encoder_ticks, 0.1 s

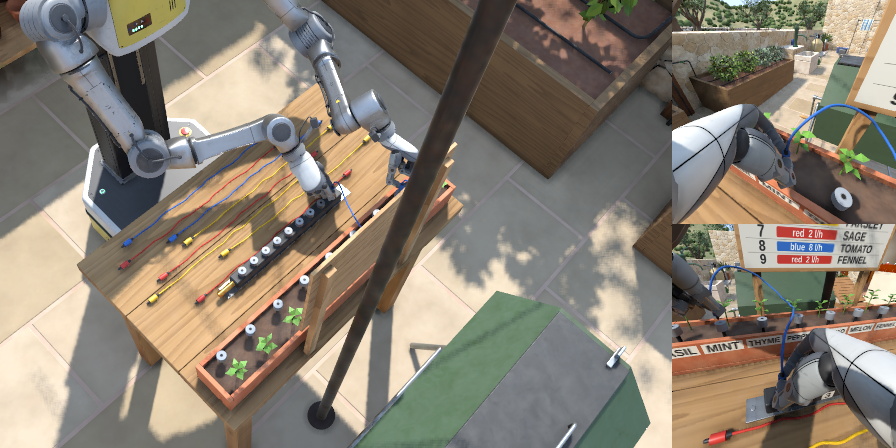R joints 39 4 -57 80 -11 -71 113, 683 118 73, 31 47 -83, 87 -50 4, 0, tips 18 41 122, 19 65 124, 7 49 67, -11 46 60. L joints 40 26 -30 79 9 -65 96, 828 227 141, 39 -42 -82, -71 -71 2, 0, tips 18 -40 123, 19 -63 124, 7 -49 67, -11 -47 60. Torso joints 789. Base. Camera 1229 -707 1708, -25 41 -88, 72 68 11
2487,2091,1396,2955,1924,1240,3335,0,18,41,122,19,65,124,7,49,67,-11,46,60,2498,2342,1703,2952,2152,1312,3135,0,18,-40,123,19,-63,124,7,-49,67,-11,-47,60,789,0,0,2048

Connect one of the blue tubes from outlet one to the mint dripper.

2487,2091,1396,2956,1924,1240,3335,0,23,54,116,20,55,120,7,49,68,-11,46,60,2498,2341,1702,2949,2152,1315,3135,0,20,-54,117,21,-50,118,7,-49,66,-11,-47,60,789,0,0,2048
